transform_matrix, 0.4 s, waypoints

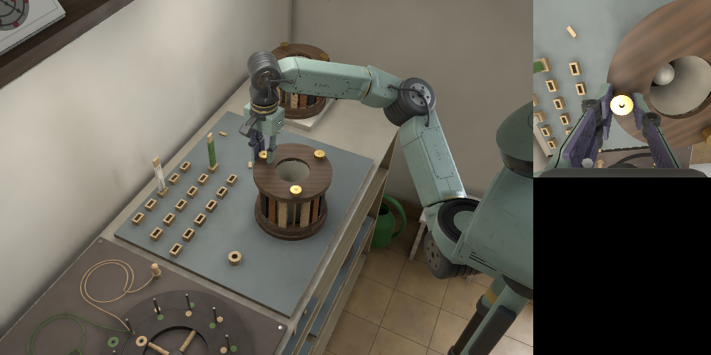R 731 34 1061, 0 1 -100, -100 -3 0, 25. Base. Camera 182 762 1916, 42 -56 -72, -80 -59 0
matrix: 0.025 -1.000 0.001 0.731 -1.000 -0.025 0.006 0.034 -0.006 -0.001 -1.000 1.061; gripper: 0.025
base: 0.000 0.000 0.000

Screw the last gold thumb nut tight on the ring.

matrix: -0.811 -0.586 0.001 0.731 -0.586 0.811 0.000 0.034 -0.001 0.000 -1.000 1.061; gripper: 0.021
